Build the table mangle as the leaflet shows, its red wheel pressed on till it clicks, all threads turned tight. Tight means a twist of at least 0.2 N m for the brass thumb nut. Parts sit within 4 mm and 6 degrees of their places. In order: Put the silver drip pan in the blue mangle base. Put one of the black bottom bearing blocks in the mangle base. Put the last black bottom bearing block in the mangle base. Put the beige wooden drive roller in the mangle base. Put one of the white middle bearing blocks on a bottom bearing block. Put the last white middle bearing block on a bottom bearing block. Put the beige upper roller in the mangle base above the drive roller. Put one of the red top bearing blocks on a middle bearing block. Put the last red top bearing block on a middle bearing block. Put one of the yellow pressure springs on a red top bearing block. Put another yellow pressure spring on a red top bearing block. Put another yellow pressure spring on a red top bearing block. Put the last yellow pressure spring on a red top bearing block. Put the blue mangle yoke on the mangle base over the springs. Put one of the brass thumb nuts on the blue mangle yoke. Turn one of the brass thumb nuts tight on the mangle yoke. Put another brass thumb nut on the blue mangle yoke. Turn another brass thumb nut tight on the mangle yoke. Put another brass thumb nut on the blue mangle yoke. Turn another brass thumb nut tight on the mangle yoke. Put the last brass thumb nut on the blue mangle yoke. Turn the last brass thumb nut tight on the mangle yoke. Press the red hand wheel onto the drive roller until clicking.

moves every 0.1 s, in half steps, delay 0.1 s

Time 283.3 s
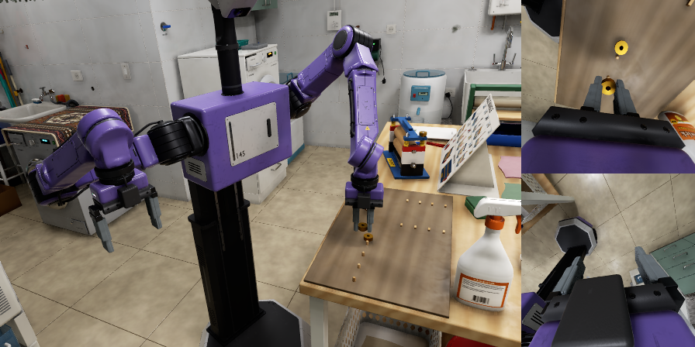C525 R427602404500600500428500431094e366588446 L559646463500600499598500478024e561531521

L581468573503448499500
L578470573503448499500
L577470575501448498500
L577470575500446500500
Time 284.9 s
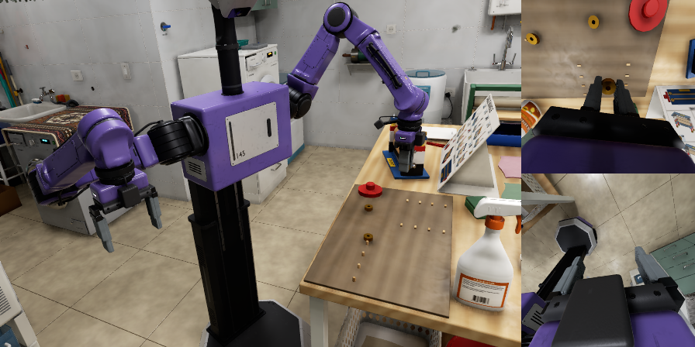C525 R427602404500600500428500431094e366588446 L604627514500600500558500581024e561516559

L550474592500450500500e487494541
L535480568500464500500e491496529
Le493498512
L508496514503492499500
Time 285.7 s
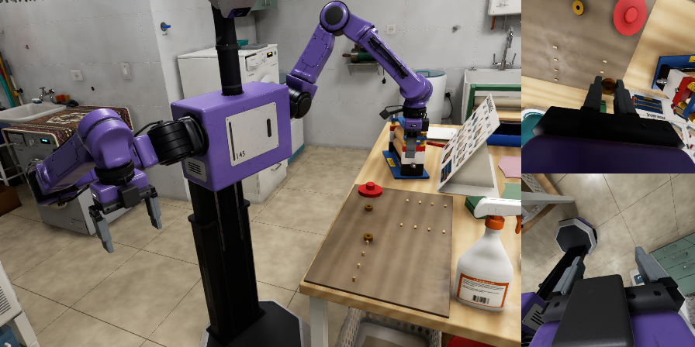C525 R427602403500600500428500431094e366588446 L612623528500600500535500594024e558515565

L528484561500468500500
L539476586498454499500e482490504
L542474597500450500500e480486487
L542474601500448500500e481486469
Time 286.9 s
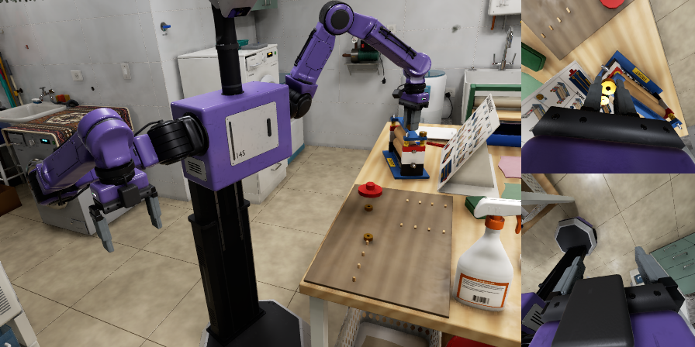C525 R427602404500600500428500431094e366588446 L627613570499600500462500592024e556514557

L523478607500446500500
L522480608500446500500
L518482611500446500500
L517484610500448500500
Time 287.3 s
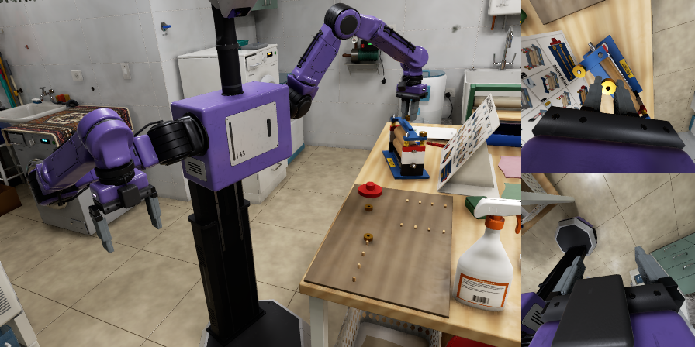C525 R427602404500600500428500431094e366588446 L630610587500600499436500577024e561517557

L514484611503448499500
L512486610503448499500
L511486612503448499500
L509488611500448500500
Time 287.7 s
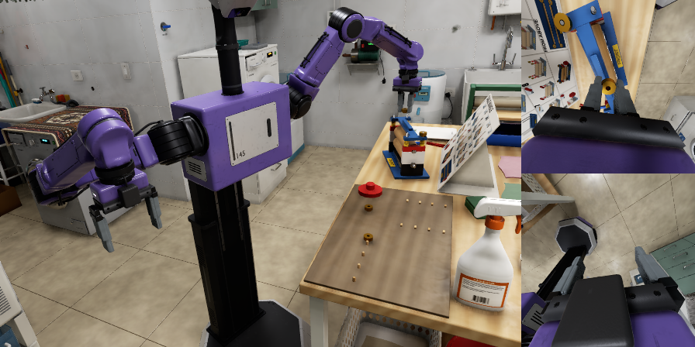C525 R427602404500600500428500431094e366588446 L633607604500600500417500556024e566520563

L507490611500446500500
L504494612500446500500
L502498611500448500500
L501504601501456498500
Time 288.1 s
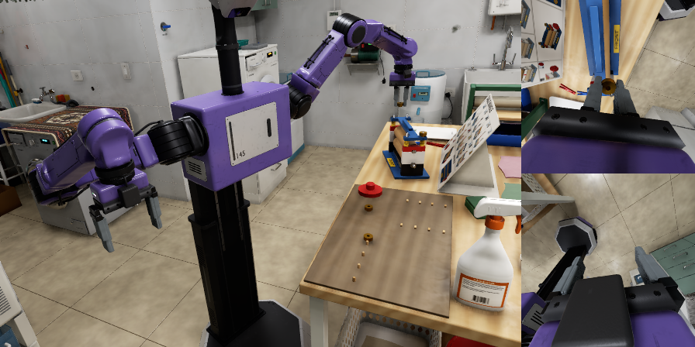C525 R427602404500600500428500431094e366588446 L634606622500600499404500529024e570525572

L501512585503464499500e526540540
L500520562e524536523
L499524538e523530508
L501522519500496500500e516520504
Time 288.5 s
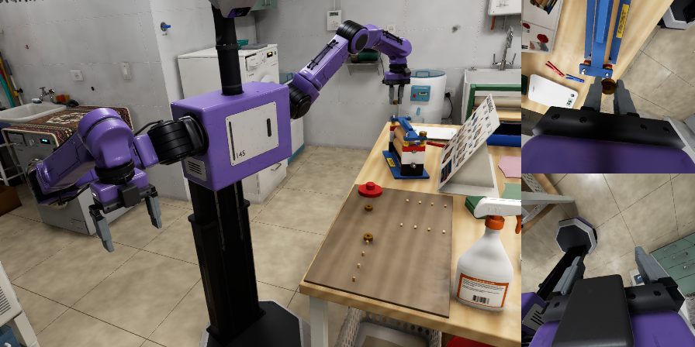C525 R427602404500600500428500431094e366588446 L634608635500600500401500511024e574531579

L501514507
hold
hold
hold
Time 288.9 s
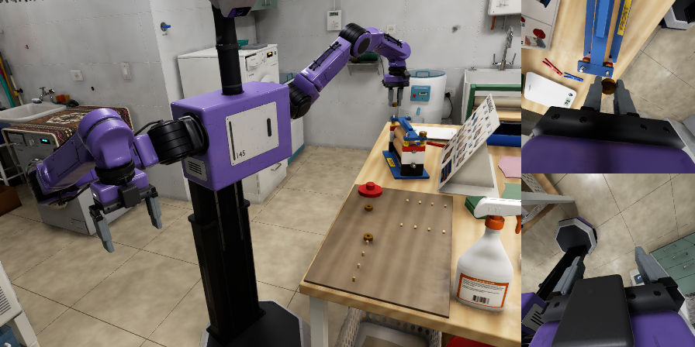C525 R427602404500600500428500431094e366588446 L634610637500600500400500510024e576534580

L500500500
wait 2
L500514500
L500528500
L500536500
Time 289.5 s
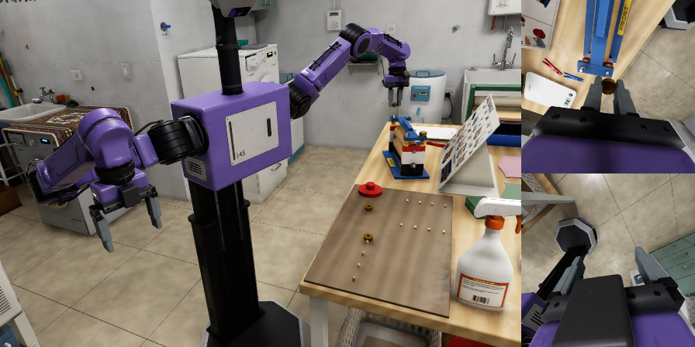C525 R427602404500600500428500431094e366588446 L634611637500600500400500510024e576534580

L500536500
L501532498
L500526500501500498500
L500522500
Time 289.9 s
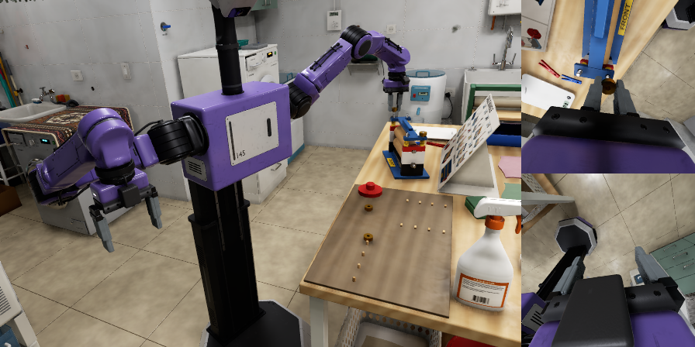C525 R427602404500600500428500431094e366588446 L634616637500600499400500510024e577536580

L500520500
L500522500
L500520500
L500516500
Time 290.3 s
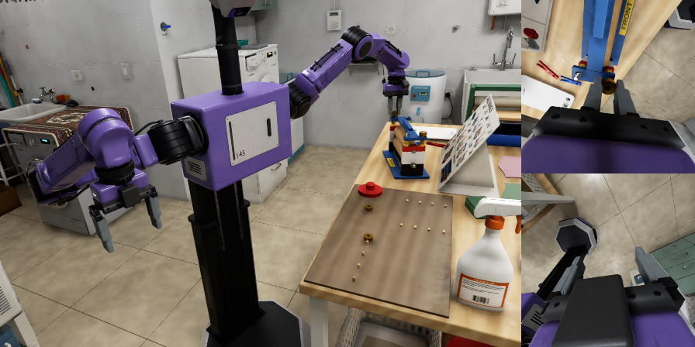C525 R427602404500600500428500431094e366588446 L634620637500600500400500510024e578537581

hold
hold
hold
L500504500500544500500
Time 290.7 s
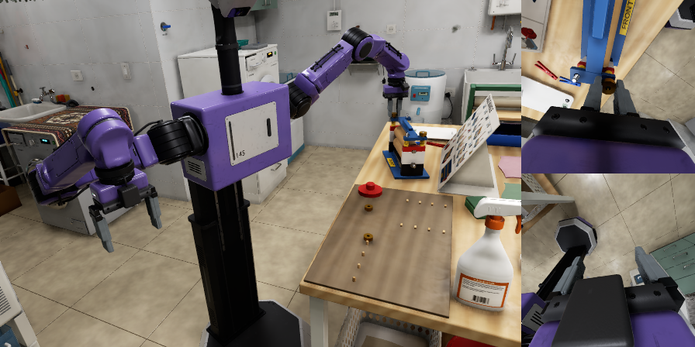C525 R427602404500600500428500431094e366588446 L634622637500600500400500510024e578537581

L500504500500588500500
L500504500500626500500e488494518
L500504500500640500500e491496511
L500504500500644500500e498500503
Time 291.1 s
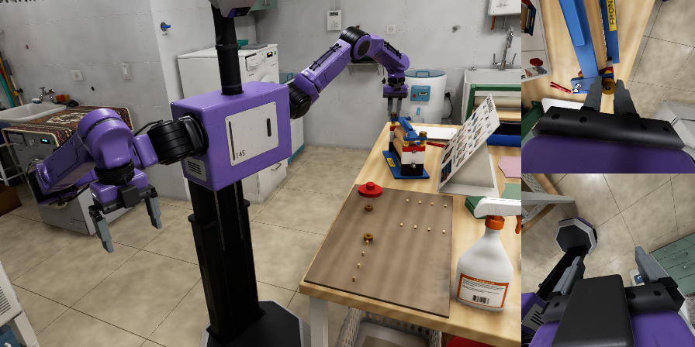C525 R426602404500600500428500431094e366588446 L634622637500600500415500552024e577537583

L500504500500646500500e498500503
L500504500500646500500e501502498
L500504500500646500500
L500504500500646500500e500500500
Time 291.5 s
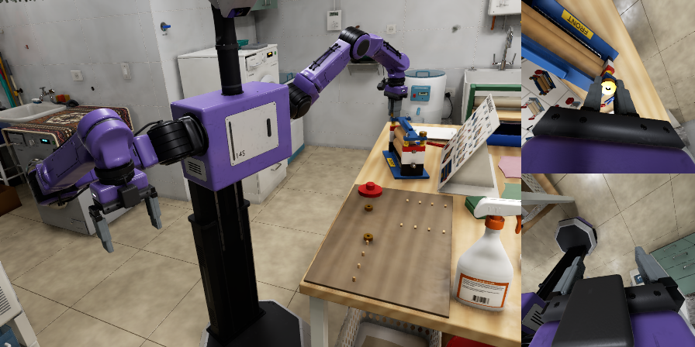C525 R426602404500600500428500431094e366588446 L634622637500600500477500597024e577537583

L500504500500646500500e499500502
L500504500500646500500e501500498
L500504500501646498500e501500498
L499504502501646498500e498498499
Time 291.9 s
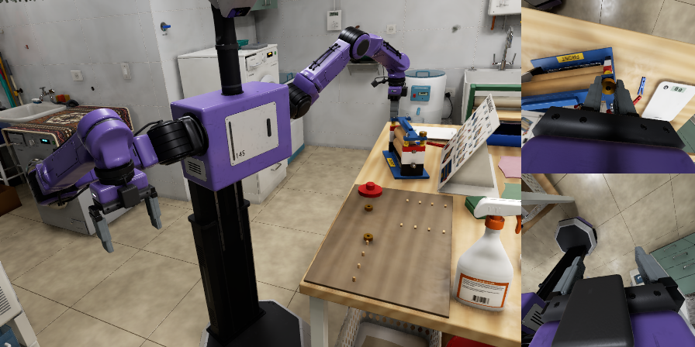C525 R426602403500600500428500431094e366588446 L634622637500600500553500585024e577537584

L499504502501646498500e501500498
L499504502501646498500e500500500
L499504502501646498500e500500500
L499504502501646498500e501500498
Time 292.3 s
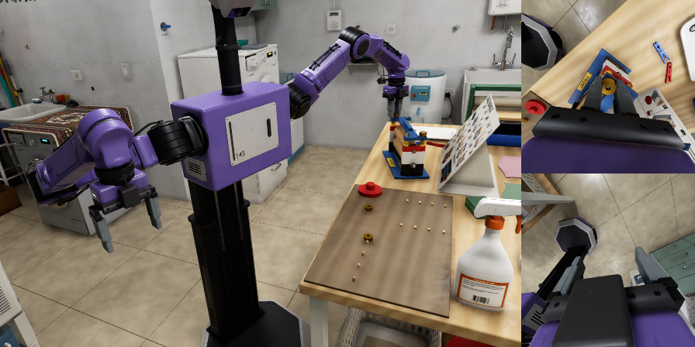C525 R427602403500600500428500431094e366588446 L634622637500600500598500522024e577537584

L501504503501646498500e499498502
L501504503500646500500
L502504501500640500500
L502504501500604500500
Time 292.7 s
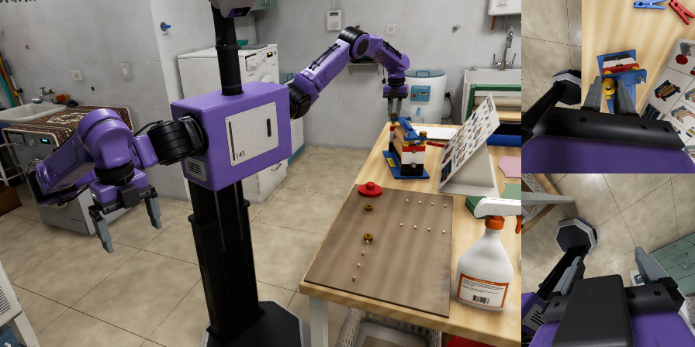C525 R426602403500600500428500431094e366588446 L634622637500600500584500446024e576536584

hold
hold
hold
hold
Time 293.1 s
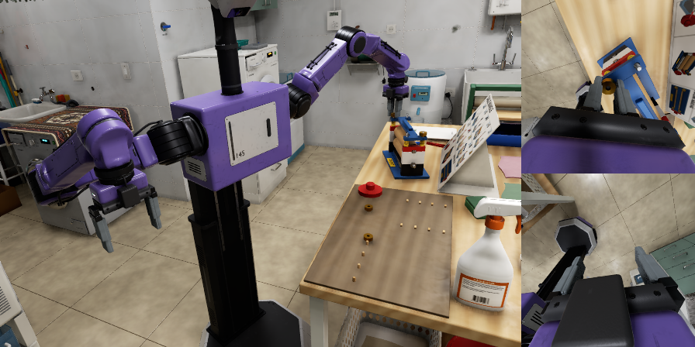C525 R426602403500600500428500431094e366588446 L634622637500600500561500420024e574536587

hold
L502502501
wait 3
L502502501500500500510
L502502501500500500509
hold
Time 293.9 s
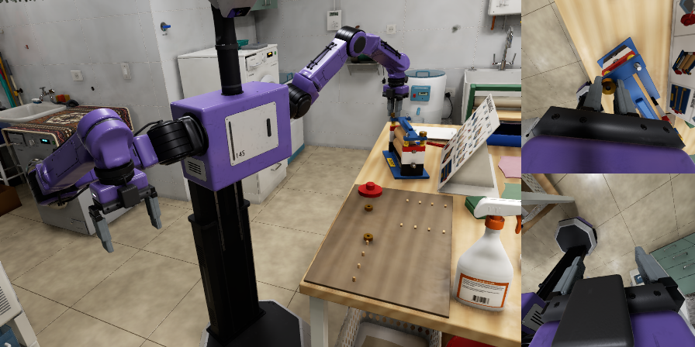C525 R426602404500600500428500431094e366588446 L634622637500600500560500420026e574536587

L500500500
L498500499500484500500
L497500501500442500500
L499502502500398500500
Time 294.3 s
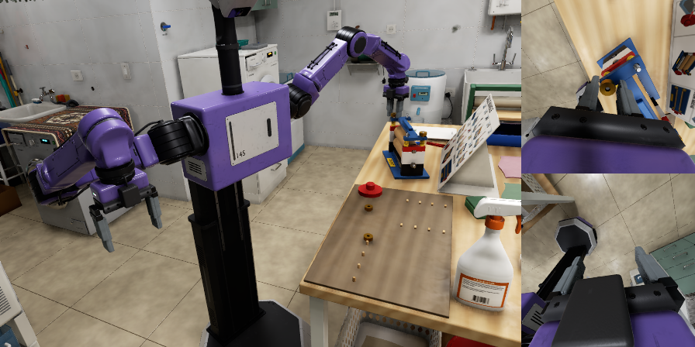C525 R427602404500600500428500431094e366588446 L634622637500600500561500421033e574536587

L499502502500366500500
L502502501500354500500e520512468
L500500500500350500500
L500498500500348500500
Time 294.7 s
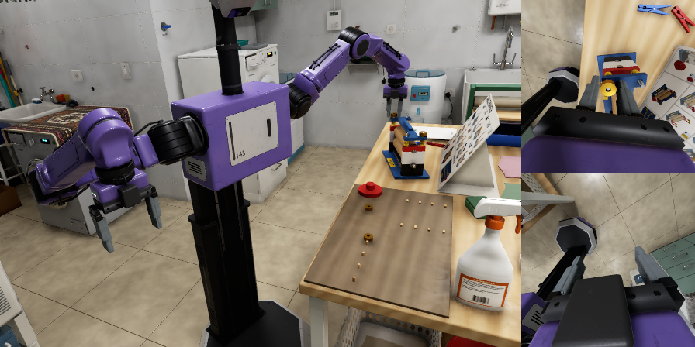C525 R427602404500600500428500431094e366588446 L634622637500600500596500471033e577537583

L500498500500348500500
L500500500500348500500e519516474
L500500500500348500500
L500500500500348500500
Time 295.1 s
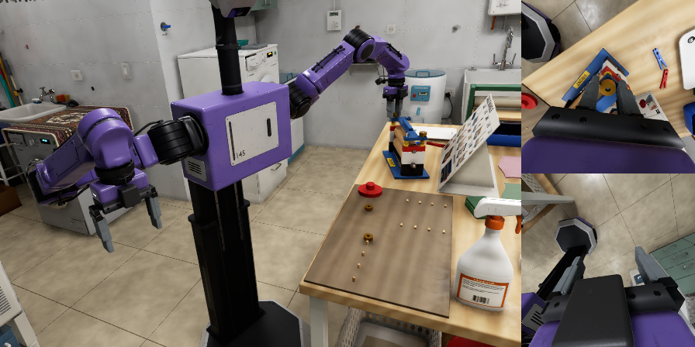C525 R427602404500600500428500431094e366588446 L634622637500600500586500551033e580539579

L500500500500350500500
L500500500500350500500e515516481
L500500500500348500500
L500500500500348500500
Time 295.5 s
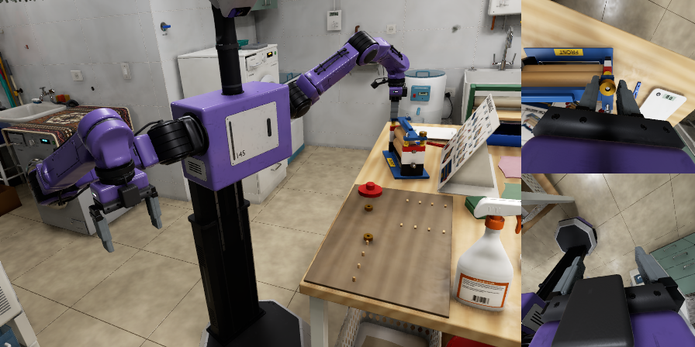C525 R427602404500600500428500431094e366588446 L634622637500600500520500598033e582541576

L501500498500348500500e511516485
L500500500498348499500
L500498500498348499500
L500498500498348499500e510514490
